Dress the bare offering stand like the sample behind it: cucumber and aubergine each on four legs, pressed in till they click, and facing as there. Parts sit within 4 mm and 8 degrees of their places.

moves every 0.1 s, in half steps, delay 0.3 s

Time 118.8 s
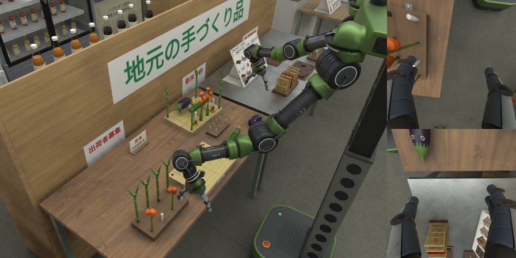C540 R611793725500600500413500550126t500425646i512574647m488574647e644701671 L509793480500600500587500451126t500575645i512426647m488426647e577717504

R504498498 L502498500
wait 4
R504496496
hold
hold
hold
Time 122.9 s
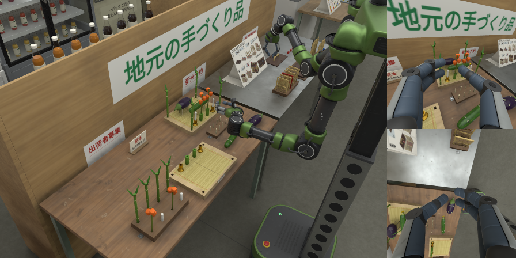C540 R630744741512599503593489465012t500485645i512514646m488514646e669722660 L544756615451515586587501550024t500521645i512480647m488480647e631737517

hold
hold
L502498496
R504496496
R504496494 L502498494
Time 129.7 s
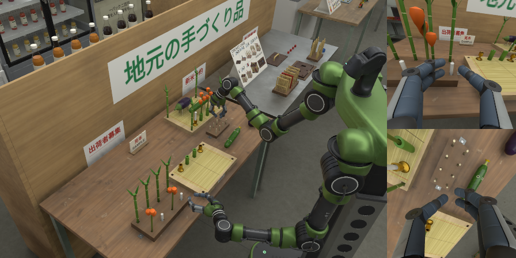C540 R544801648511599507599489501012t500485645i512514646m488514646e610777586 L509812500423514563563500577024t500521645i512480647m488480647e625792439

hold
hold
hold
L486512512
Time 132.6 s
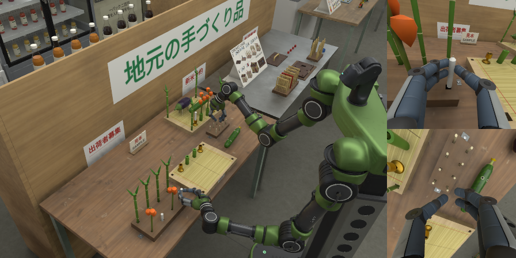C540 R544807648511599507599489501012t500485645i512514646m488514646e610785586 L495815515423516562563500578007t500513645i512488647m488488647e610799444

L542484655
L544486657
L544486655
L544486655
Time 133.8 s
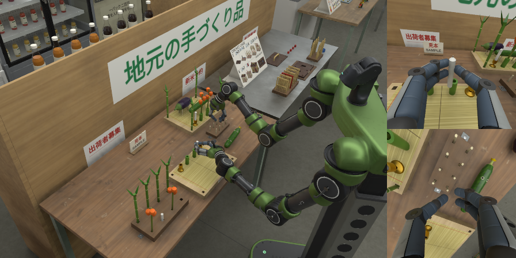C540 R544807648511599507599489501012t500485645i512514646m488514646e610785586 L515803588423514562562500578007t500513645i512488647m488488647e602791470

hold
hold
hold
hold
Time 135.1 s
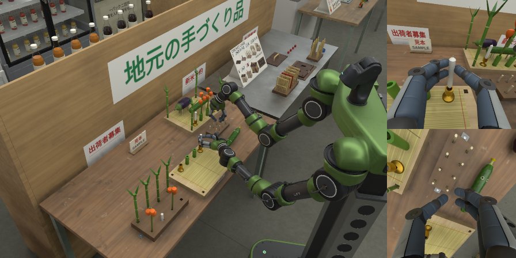C540 R544807648511599507599489501012t500485645i512514646m488514646e610785586 L519807603423517562563501578007t500513645i512488647m488488647e598784484

hold
hold
hold
L502498498t500497499i500503499m500503499
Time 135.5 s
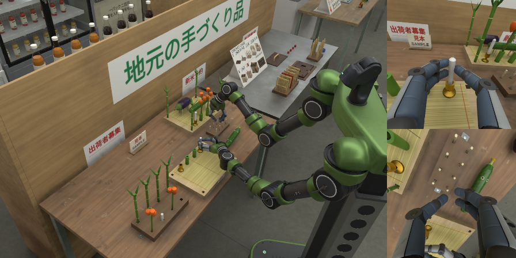C540 R544807648511599507599489501012t500485645i512514646m488514646e610785586 L519813603423517562563501578007t500513645i512488647m488488647e598783485

L502500498t500501500i500501500m500501500
Lt500502500i500498500m500498500
Lt500502500i500497500m500497500
Lt500503500i500496500m500496500
L506496494t500507500i500492500m500493500
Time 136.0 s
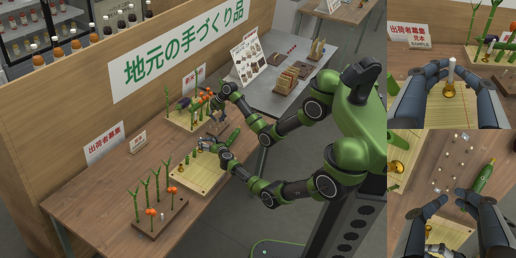C540 R544807648511599507599489501012t500485645i512514646m488514646e610785586 L519813603423517562563501578008t500514646i512488647m488488647e598783485

L523496477t500506500
L540498453t500502500i500498500m500498500
L529500411502498502500t500499500
L501500374502498504500
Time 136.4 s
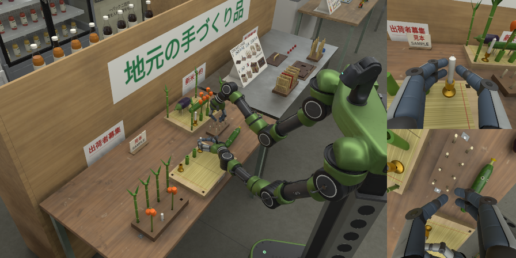C540 R544807648511599507599489501012t500485645i512514646m488514646e610785586 L519813603423517562563501578017t500518646i512484647m488484647e598783485

L473500349504496506500
L458502339504496506500
L452502338504496506500
L450504338504496506500
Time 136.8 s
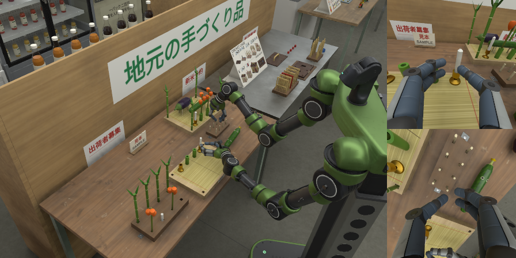C540 R544807648511599507599489501012t500485645i512514646m488514646e610785586 L523813591423516562563501578021t500520646i512482647m488481647e604791473

L450504338502496508500
L452504336504494508500
L452502336
L452502336504494506500
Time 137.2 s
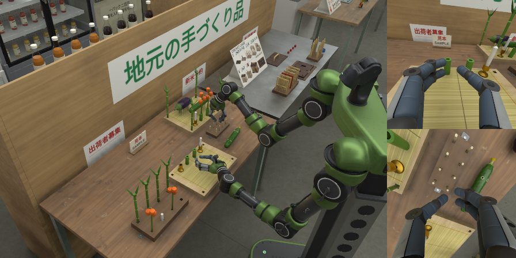C540 R544807648511599507599489501012t500485645i512514646m488514646e610785586 L515814564421513561561501579020t500519646i512482647m488482647e610797457

L450502338504496506500
L450504338504496506500
L450504338504494506500
L450504342502494506500
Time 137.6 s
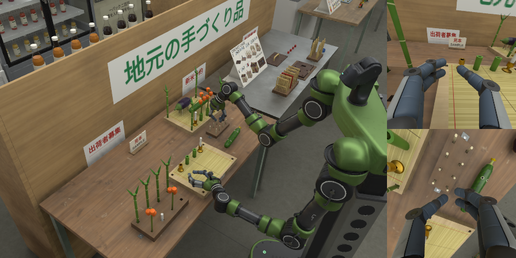C540 R544807648511599507599489501012t500485645i512514646m488514646e610785586 L506815537420509559559501581020t500519646i512482647m488482647e615799447

L451504356502494506500
L450502382
L446502434
L443500484502498502500
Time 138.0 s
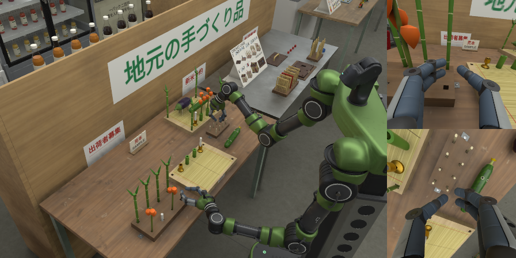C540 R544807648511599507599489501012t500485645i512514646m488514646e610785586 L498816510418505557557502582020t500519646i512482647m488482647e616800442

L458500510
hold
hold
hold
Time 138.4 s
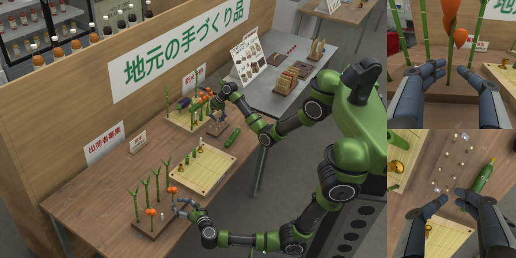C540 R544807648511599507599489501012t500485645i512514646m488514646e610785586 L487816496417503556556502583020t500519646i512482647m488482647e607798441

hold
hold
L500498500498500500500t500495500i500506500m500506500
L500496500
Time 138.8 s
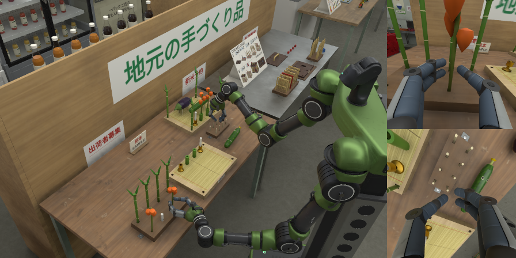C540 R544807648511599507599489501012t500485645i512514646m488514646e610785586 L485816497417502556556502583020t500519646i512482647m488482647e606798442

Lt500495500i500506500m500506500
Lt500495500i500506500m500506500
Lt500495500i500506500m500506500
Lt500495500i500506500m500506500
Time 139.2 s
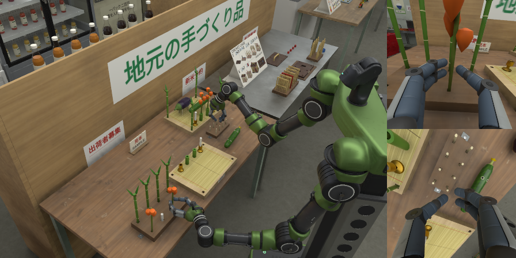C540 R544807648511599507599489501012t500485645i512514646m488514646e610785586 L485816498417503556556502583013t500516646i512485647m488485647e606798442

Lt500498499i500502499m500502499
L502494498t500495498i500504498m500504498
L502472498t500492496i500506497m500506497
L508448498500502500500
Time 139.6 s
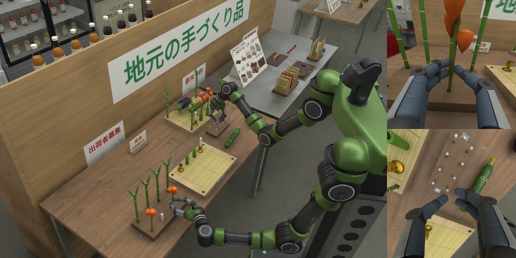C540 R544807648511599507599489501012t500485645i512514646m488514646e610785586 L485816498417503556556503583005t500512646i512490648m488490648e606798442

L530432495
L554432500m500507497
L562444542
R502496498 L553456590502500500500
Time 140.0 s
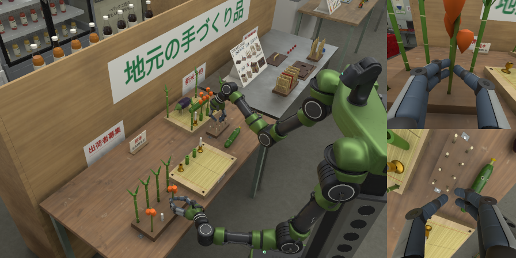C540 R544807648511599507599489501012t500485645i512514646m488514646e610785586 L485812498417503556556503583004t500511645i512491647m488490647e607798442

L541466631
L533472647502500498500
L529474651
L529472649
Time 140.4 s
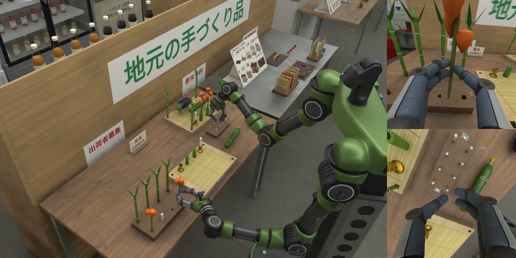C540 R545807648511599507599489501012t500485645i512514646m488514646e610785586 L494802503417504556556503583003t500511645i512491647m488491647e615800441

L529470649
L531472649
L531472649500500498500
L531472649
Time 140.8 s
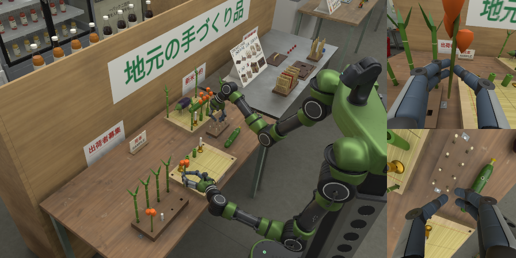C540 R544807648511599507599489501012t500485645i512514646m488514646e610785586 L500797532417504556556501583003t500511645i512491647m488491647e613799447

L529472649
L529472649
L529472647500502498500
L529474639
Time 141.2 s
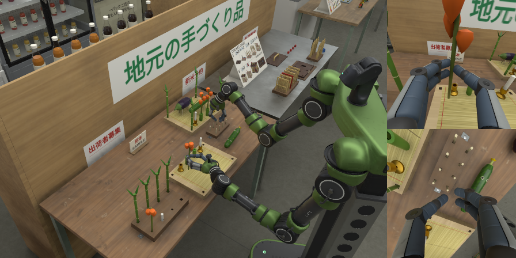C540 R544807648511599507599489501012t500485645i512514646m488514646e610785586 L504794554417505556556501583003t500511645i512491647m488491647e608797455

L524482617
L519492587
L512498550
L507498522
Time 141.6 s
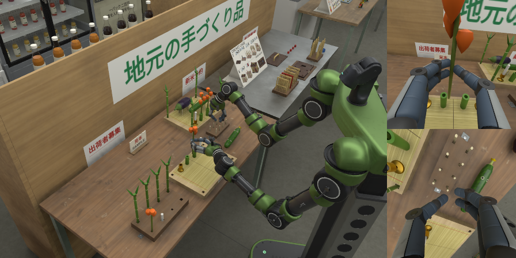C540 R544807648511599507599489501012t500485645i512514646m488514646e610785586 L509789579417505556556501583003t500511645i512491647m488491647e602792468

L504498504
hold
hold
L502514496500496500500
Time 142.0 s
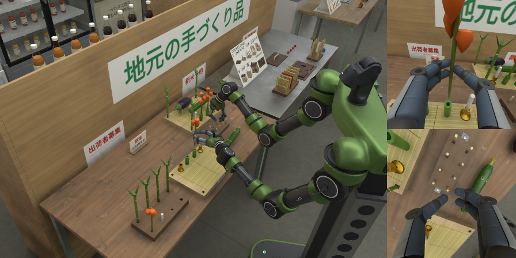C540 R544807648511599507599489501012t500485645i512514646m488514646e610785586 L511789591417505556556501583003t500511645i512491647m488491647e600788476

L502530496500492498500
L502538496
L502534496
L502532496
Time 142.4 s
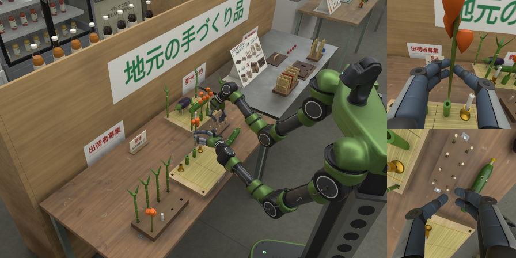C540 R544807648511599507599489501012t500485645i512514646m488514646e610785586 L511789591417506556556501583003t500511645i512491647m488491647e600788476

L502536496
L502544496
L502552498
L502552498
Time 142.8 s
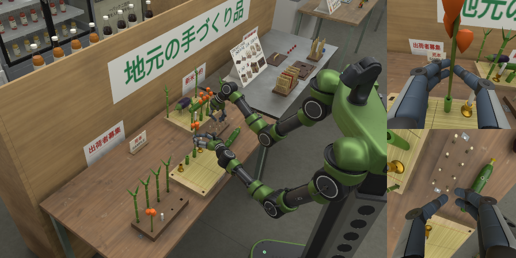C540 R544807648511599507599489501012t500485645i512514646m488514646e610785586 L511795591416506553553500585003t500511645i512491647m488491647e600788477

L502546498
L502528498
hold
L502502498
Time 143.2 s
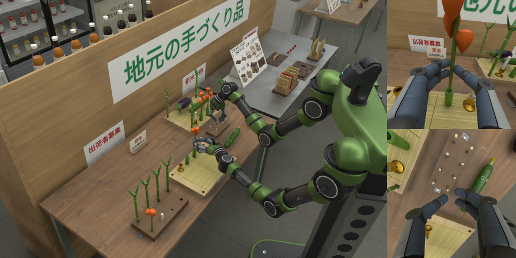C540 R544807648511599507599489501012t500485645i512514646m488514646e610785586 L511804591416506553553500585003t500511645i512491647m488491647e600788477

hold
hold
hold
Lt500497499i500503499m500503499
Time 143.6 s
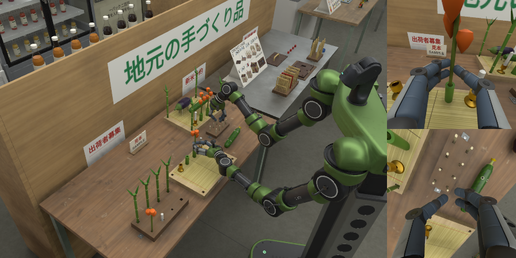C540 R544807648511599507599489501012t500485645i512514646m488514646e610785586 L511808591416506553553500585003t500511645i512491647m488491647e599787478

L502498498t500501500i500501500m500501500
Lt500501500i500498500m500498500
Lt500502500i500497500m500497500
Lt500503500i500496500m500496500
L506498494t500507500i500492500m500492500
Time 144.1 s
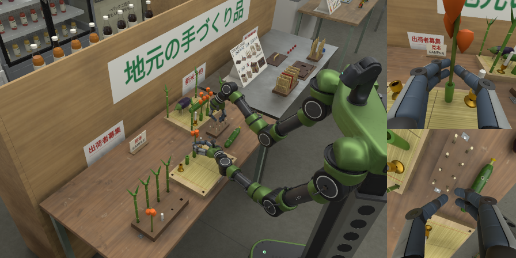C540 R544807648511599507599489501012t500485645i512514646m488514646e610785586 L511808591416506553553500585005t500513646i512491647m488490647e599787478

L523498481t500505500m500494500
L541500461
L531500421500502502500
L506502384500504502500
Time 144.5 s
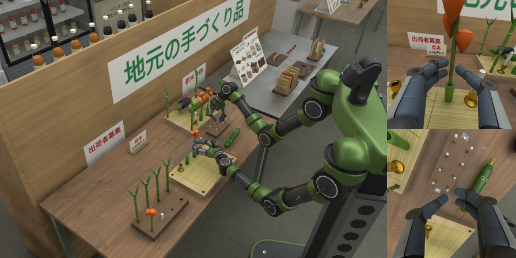C540 R544807648511599507599489501012t500485645i512514646m488514646e610785586 L511808591416506553553500585015t500517646i512485647m488485647e599787478

L477504357500506502500
L462506345502506502500i500500499m500500499
L454506344502506502500
L454506344500506502500
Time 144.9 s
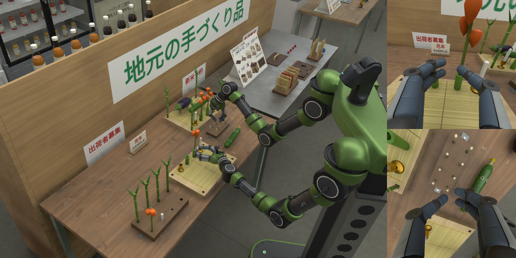C540 R544807648511599507599489501012t500485645i512514646m488514646e610785586 L515809577416506554555501584020t500519646i512481647m488482647e606793468

L454506344500506502500
L454508344500506502500
L452508342500506502500
L452508344500506502500
